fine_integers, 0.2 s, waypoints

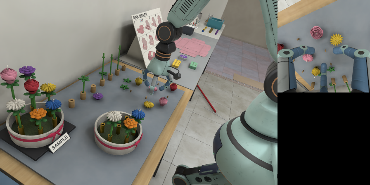R 358 -56 69, 1 0 -100, 77 63 1, 53, tips 0 -34 136, 30 18 135, -30 17 136. Base. Camera 186 638 512, 26 -79 -55, -89 -42 18
35762,-5593,6923,13426,28331,45,5270,0,-3389,13562,2969,1755,13547,-3001,1737,13566,0,0,0

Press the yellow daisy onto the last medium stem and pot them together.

35627,-4776,7219,11154,29302,53,5251,0,-3395,13561,2956,1757,13556,-2988,1740,13575,9,-1,0
